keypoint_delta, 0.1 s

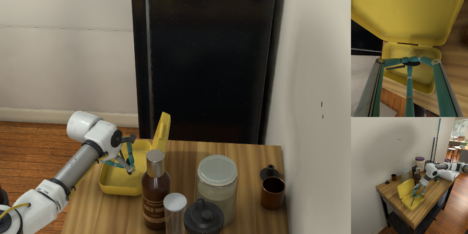R -140 1229 1235, 33 86 40, -40 51 -76, 6, tips 0 -7 198, 6 2 198, -13 8 199. Base. Camera 1288, 0 64 76, 100 0 0

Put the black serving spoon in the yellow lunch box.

R500521500498503495503497504t499504498i487501496m520489491 B500500500
